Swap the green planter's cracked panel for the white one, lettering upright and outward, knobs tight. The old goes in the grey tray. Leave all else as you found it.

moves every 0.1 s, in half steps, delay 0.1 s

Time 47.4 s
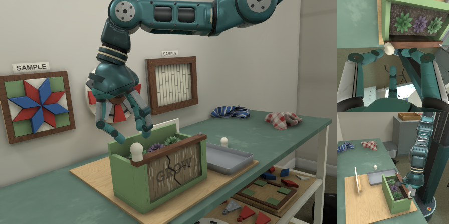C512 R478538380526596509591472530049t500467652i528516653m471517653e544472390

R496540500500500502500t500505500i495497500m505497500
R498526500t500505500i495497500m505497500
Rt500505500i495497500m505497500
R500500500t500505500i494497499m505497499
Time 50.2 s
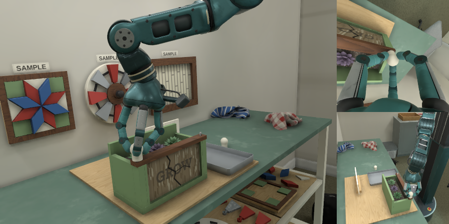C512 R479547381480596481429472436022t500481652i516509652m483510652e540466390

R492498504502388502500
R492500504502388502500
R492500502502390502500
R492500500502390502500
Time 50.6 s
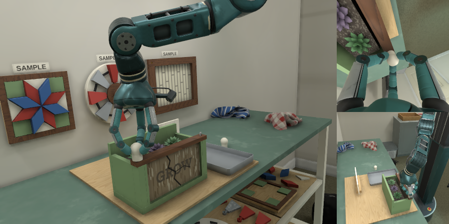C512 R479547381501596472500472404022t500481652i516509652m482510652e541467390

R492500500500388502500
R494500498500388502500
R494500498500390502500
R496500496500390502500
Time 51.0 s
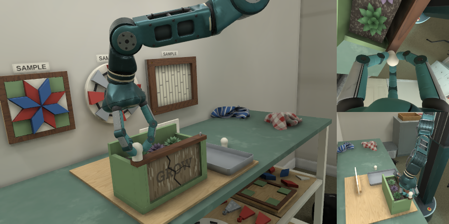C512 R478546381521596482571472436022t500481652i516509652m482510652e542469390

R496500496498396502500
R496500498498436502500
R498500500500478502500
hold
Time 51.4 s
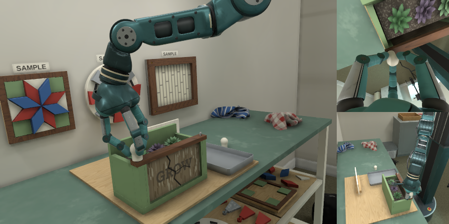C512 R478546381528596499596472495022t500481652i516509652m482510652e542469390

R498500500500500500500
hold
hold
R500500500500502500500t500514494i483490490m518489490
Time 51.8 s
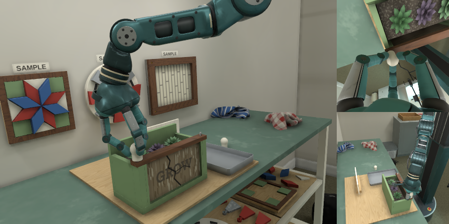C512 R478546381528596500596472497022t500481652i516509652m482510652e542469390

R500500500500504500500t500505498i494496497m506496497
R500500500500510500500t500499500i501500500m499500500
R500500500500524500500t500499500
R502500502500560500500t500498500i501501500m499501500
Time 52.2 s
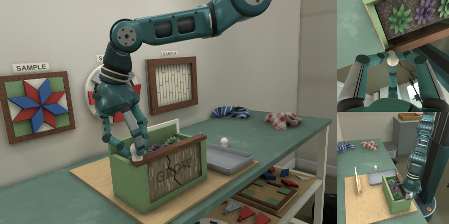C512 R478546381528596499596472493024t500480652i517510652m481511652e542469390

R502500502500598500500t500498500i502501500m499501500
R502500502500616500500m498501500
R502500502500618502500
R504500502500618502500i502501500
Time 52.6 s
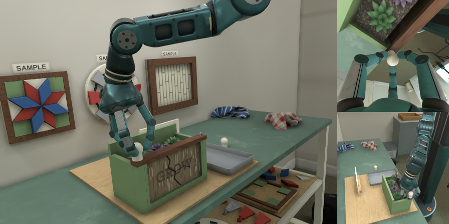C512 R478546381521596482573472438029t500477652i519511652m479512653e542469390

R504500502500620500500
R504500500500620500500t500499500
R504498500500618500500i501501500
R504500498500618498500t500499500
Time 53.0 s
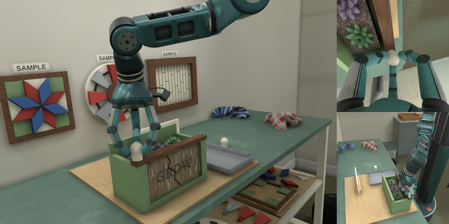C512 R478546381498596472497472404031t500477652i520512652m478512653e542468389

R504500498500620498500t500499500
R502498498500620500500
R504500498500618500500
R502498498498618500500
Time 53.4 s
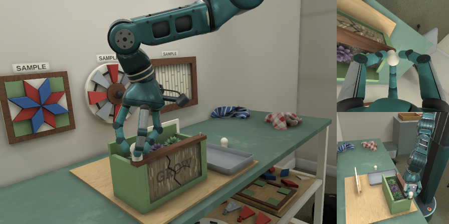C512 R478547381476596487417472451033t500475652i521512652m478512653e540466389

R500498498498618500500
R500500498500618500500
R498500498500620500500
R498500498500620500500
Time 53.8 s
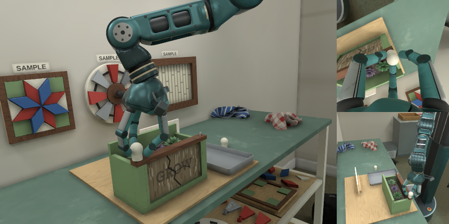C512 R479546381474596510410472534033t500475652i521512652m478512653e540466390

R498500498498618500500
R498500500498618500500
R498500500500618500500
R496500500500618500500
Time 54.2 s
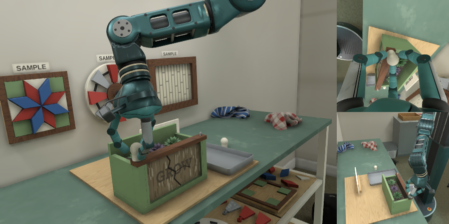C512 R478546380489596525461472588033t500475652i521512652m478512653e541467390

R496500500500618502500
R496500502500620502500
R498500502498610500500
R498500502498568500500
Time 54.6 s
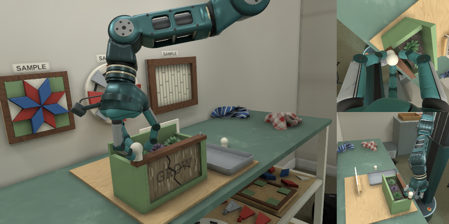C512 R478546381513596525544472585033t500475652i521512652m478512653e542469390

R498500500500524502500
hold
hold
R502500500500490500500t500502500i498499500m503498500
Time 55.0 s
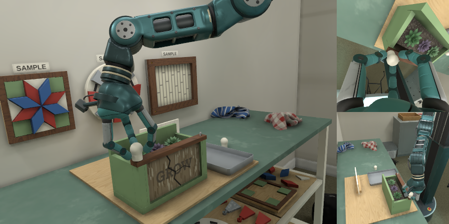C512 R478546381519596519568473568033t500475652i521512652m478512653e543470390

R502500500500474498500t500505500i496498500m505497500
R502500500502436498500
R504498500502400500500t500505500i496497500m505497500
R506500498500384500500t500500499i496497500m501500500
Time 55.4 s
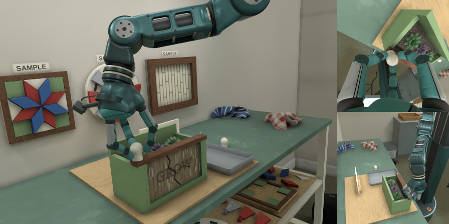C512 R478546381514596524550472582027t500478653i518511653m481511653e542469390

R506500500498382500500i498499500m500500499
R506500502500382498500t500505498i496497498m506496497
R504500504500380498500t500509497i492495495m511494495
R504500502500380498500t500512496i488493493m513493494
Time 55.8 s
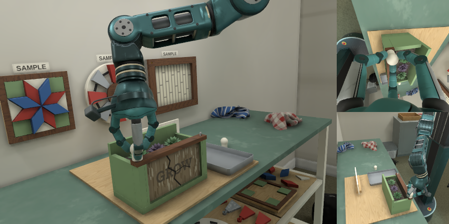C512 R478546381490596527469472591026t500477652i517510653m482510653e541468390

R504500504500382500500
R504500504500382500500m511494495
R502498504500382500500t500510496
R502500506502382498500
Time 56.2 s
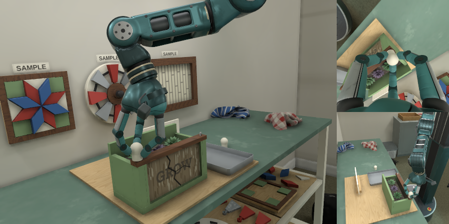C512 R478546381472596506407472521023t500479652i517510652m484509652e540467390

R500500506502382500500
R500500504500382500500
R500500504500382500500
R498500504502380500500
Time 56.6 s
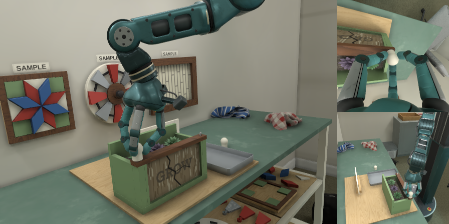C512 R478546381476596485418472449023t500479652i517510652m484509652e540466390

R498500504502380500500
R496500504502380500500
R496500502500380500500
R496500502500382502500
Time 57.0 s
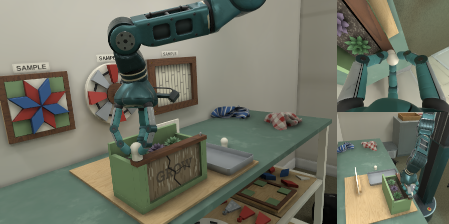C512 R478546381497596472489472405023t500479652i517510652m484509652e541467389

R496500502500382502500
R496500500500380502500
R496500500500380502500
R496500498500382502500
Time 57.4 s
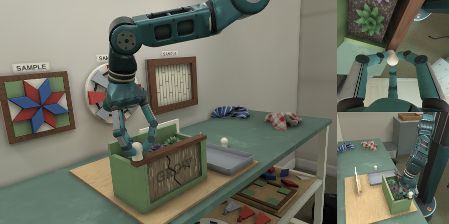C512 R478546381520596481568472432023t500479652i517510652m483510653e542468389

R496500498498390502500
R496500500498430502500
hold
R498500502498496502500
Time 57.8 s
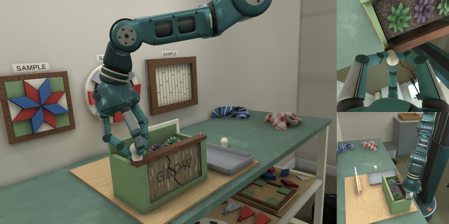C512 R478546381528596499596472495023t500479652i517510652m483510653e542470390

Ri490493494m512493494
Ri490493494
R498500502500502500500t500507497i492494496m509495496
R498500502500510500500t500502499i497498499m503498499
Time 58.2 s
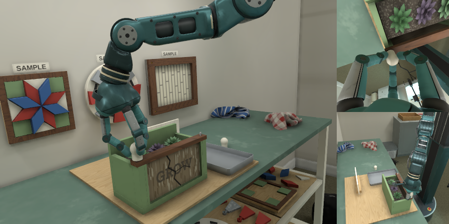C512 R478546381527596500596473497023t500479652i516510652m483510653e543470390

R498500502498526500500t500499500i501500500m499500500
R500500502498564500500t500499500i501501500
R500500502500600502500t500498500i502501500m499501500
R500500502500616502500t500498500i503502500m499501500
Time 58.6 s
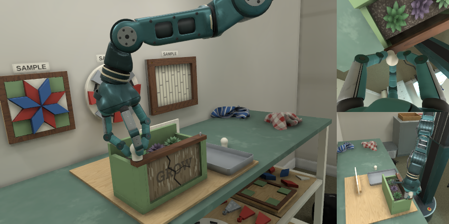C512 R479546381527596493593472474026t500477653i517510652m481511653e543470390

R502500502500620500500m499500499
R504498502500620500500t500500499
R504498500500618500500t500501500
R504500500500618500500
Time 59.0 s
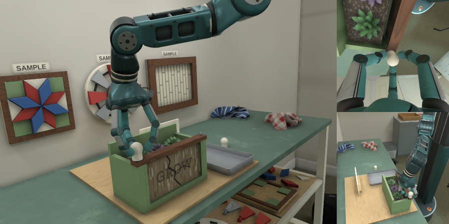C512 R479546381511596475539472412031t500475653i520511652m480512653e542469390

R502500500500618500500
R504500498500620500500m499501500
R504498498500618500500i501500500
R502498496500618500500
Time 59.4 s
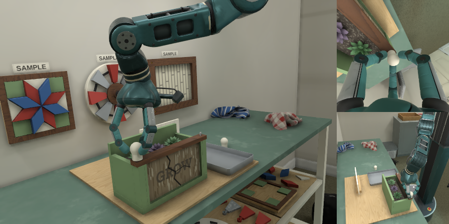C512 R479546381487596476455472415030t500476653i520512652m480512652e541468389

R502498496500618500500
R502500498498620500500t500499500
R500500498498620500500
R500500498500618500500
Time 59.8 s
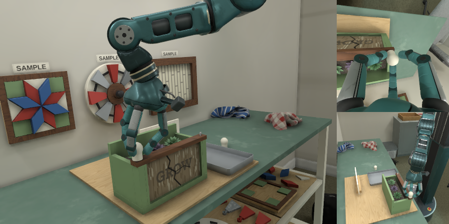C512 R479546380472596495406472482032t500476653i521512652m479512652e541467389

R498498498500618500500
R498500498498618500500
R498500498498620500500
R498502500500620500500
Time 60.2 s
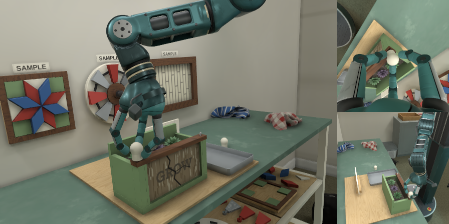C512 R479546380481596520434472570032t500475653i521512652m479512652e541467390

R496500500500618500500
R496500500500618500500
R496500502500618502500
R496500502500618502500
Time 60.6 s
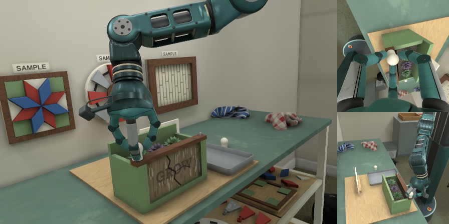C512 R478546380501596528503472596032t500475653i521512652m479512652e541468390

R498500502498610502500
R498500500498570502500
R500500500500526500500
hold
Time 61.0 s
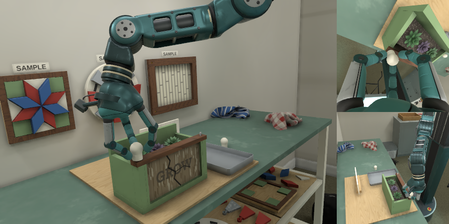C512 R478546381519596520567473569032t500475653i521512652m479512652e543470390

hold
R502500500500488500500t500504500i498499500m502499500
R502500500500472500500t500506500i496498500m504498500
R504500500500438500500
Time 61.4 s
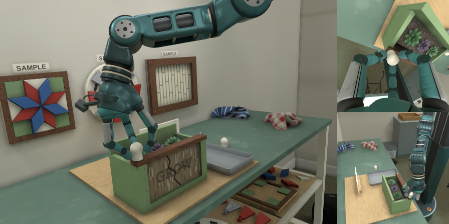C512 R478546380519596520566472570032t500476653i521512652m479512652e543470390

R506500500500402500500t500501499i496498500m504497500
R506500500500384500500t500500499i499499500m505497500
R506500500500380498500t500504498m501499499
R504500500500380498500t500508497i495497497m504497497
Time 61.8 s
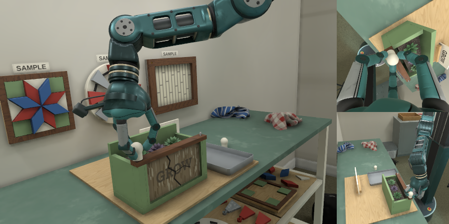C512 R478546381503596528511472595026t500477653i518510653m482510653e543470390

R504500502500382500500t500511496i490494495m508495495
R502500502500382500500t500511496i487492494m510494495
R502498504500382500500i488493494
R502498504500382500500
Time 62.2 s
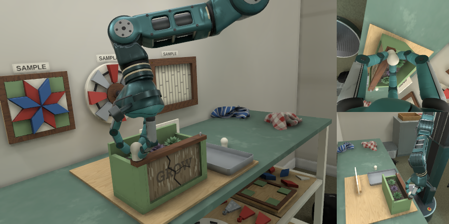C512 R479546381478596517425472560023t500479652i518510652m483510652e541468390

R502498504502380500500
R500498504502382498500
R500498504502382498500
R500498504500380500500
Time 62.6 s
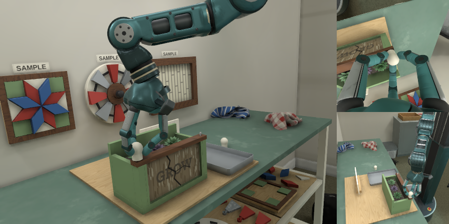C512 R479546381472596497405472490023t500480653i518510652m483510652e541467390

R498498504500380500500
R498498502502382500500
R498498502502382500500
R498498502500380500500
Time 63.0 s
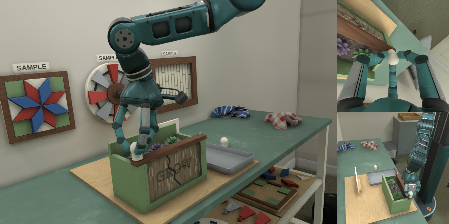C512 R478546381488596475458472414023t500480653i518510652m483510652e541467389

R498498500500380500500
R498498500500382502500
R498500498500382502500
R498500498500380502500
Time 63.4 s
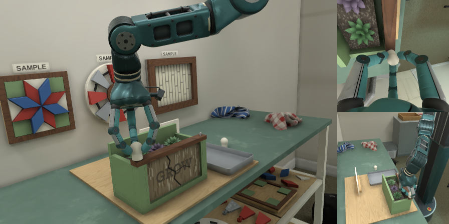C512 R478546381509596474531472409023t500480653i518510652m483510652e542469390

R500498498500380500500
R500500498500382500500
R500500498500390502500
R500498500498430502500
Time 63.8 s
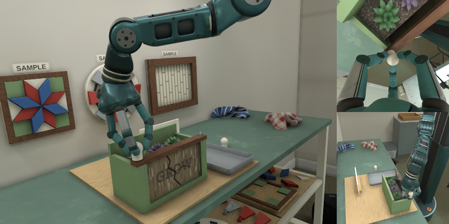C512 R478546381527596491590472467023t500480653i517510652m483510652e542469389

R500500500498474502500
R500500502
hold
R500500502498504500500t500507497i492494496m508496496
